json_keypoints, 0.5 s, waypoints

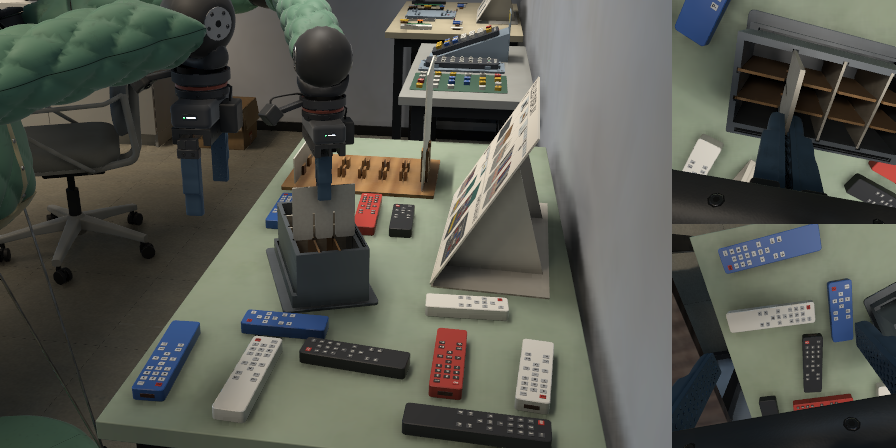R 660 -368 261, 0 0 -100, 0 100 0, 110. L 773 -134 174, 0 0 -100, -32 95 0, 2. Base. Camera 937 -1290 617, -11 91 -39, 99 12 0
{"right": {"points": [660.0, -368.0, 381.4, 659.7, -432.9, 261.3, 659.7, -302.9, 261.5]}, "left": {"points": [772.9, -133.3, 293.5, 769.4, -123.3, 173.5, 776.3, -144.0, 173.6]}, "base": [0.0, 0.0, 0.000]}

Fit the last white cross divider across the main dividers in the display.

{"right": {"points": [659.7, -367.7, 381.7, 659.5, -432.5, 261.6, 659.5, -302.5, 261.8]}, "left": {"points": [773.4, -137.8, 288.8, 770.3, -128.7, 168.8, 776.7, -147.6, 168.8]}, "base": [0.0, 0.1, 0.000]}
